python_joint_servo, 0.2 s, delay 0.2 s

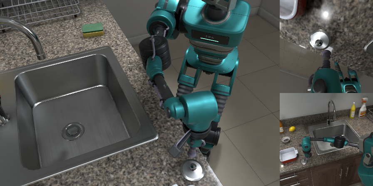R joints 123 -7 -76 30 -100 95 -140, 578 66 947, 7 4 -100, -7 -100 -4, 40. Torso joints 359. Camera 981 96 1585, -64 -29 -72, -39 92 -2
arm.servo_j([2.153, -0.116, -1.334, 0.523, -1.747, 1.664, -2.439])
arm.gripper.move(0.040)
torso.move(0.359)

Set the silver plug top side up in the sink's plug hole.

arm.servo_j([2.116, -0.169, -1.349, 0.414, -1.765, 1.607, -2.496])
arm.gripper.move(0.000)
